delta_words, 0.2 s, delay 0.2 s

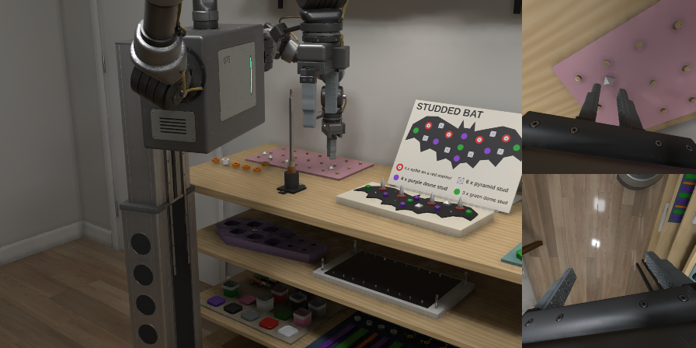R 98 228 1095, 0 100 0, 38 0 92, 110. L 236 614 2226, 0 100 -1, -14 1 99, 27. Base. Camera 679, -1 29 96, 100 2 0

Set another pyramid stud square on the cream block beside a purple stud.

R near 1 L left 1 down 2 near 1 tipaway 0
